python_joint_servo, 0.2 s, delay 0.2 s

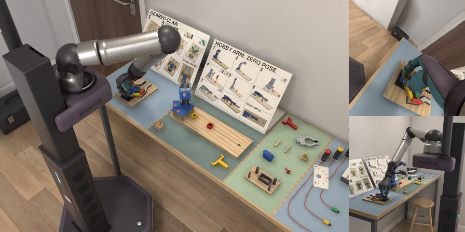R joints 39 83 39 114 -50 9 -68, 350 117 49, -1 0 -100, -4 100 0, 12, tips 9 33 123, 24 57 124, 6 63 125, -10 40 58, -21 39 53. Torso joints 865. Base. Camera -446 -994 1248, 50 49 -72, 67 -74 -3
arm.servo_j([0.685, 1.454, 0.676, 1.986, -0.873, 0.155, -1.182])
arm.gripper.move(0.012)
arm.move_thumb(0.009, 0.033, 0.123)
arm.move_index(0.024, 0.057, 0.124)
arm.move_middle(0.006, 0.063, 0.125)
arm.move_ring(-0.010, 0.040, 0.058)
arm.move_little(-0.021, 0.039, 0.053)
torso.move(0.865)
base.move(0.000, 0.000, 0.000)

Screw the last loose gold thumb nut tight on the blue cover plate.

arm.servo_j([0.588, 1.375, 0.538, 2.059, -0.785, -0.150, -1.021])
arm.gripper.move(0.000)
arm.move_thumb(0.021, 0.061, 0.111)
arm.move_index(0.022, 0.048, 0.120)
arm.move_middle(0.005, 0.047, 0.118)
arm.move_ring(-0.010, 0.041, 0.056)
arm.move_little(-0.021, 0.040, 0.052)
